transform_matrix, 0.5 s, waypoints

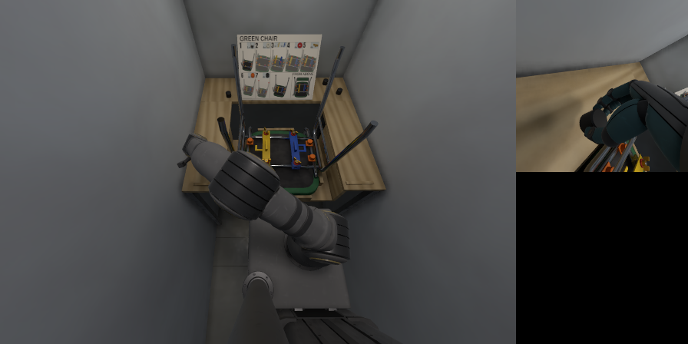R 407 378 225, 1 -10 -100, 92 38 -3, 23, tips 13 21 104, 21 57 106, 5 57 105. Base. Head 0 62. Camera 2 159 834, 47 0 -88, 0 -100 0
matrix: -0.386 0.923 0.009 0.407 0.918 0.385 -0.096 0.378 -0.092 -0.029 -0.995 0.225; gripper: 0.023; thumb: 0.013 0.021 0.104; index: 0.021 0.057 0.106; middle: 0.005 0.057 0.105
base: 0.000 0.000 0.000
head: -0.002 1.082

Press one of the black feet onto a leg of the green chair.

matrix: -0.745 0.667 -0.010 0.416 0.667 0.744 -0.034 0.356 -0.015 -0.032 -0.999 0.411; gripper: 0.008; thumb: 0.015 0.037 0.100; index: 0.019 0.048 0.103; middle: 0.005 0.049 0.102
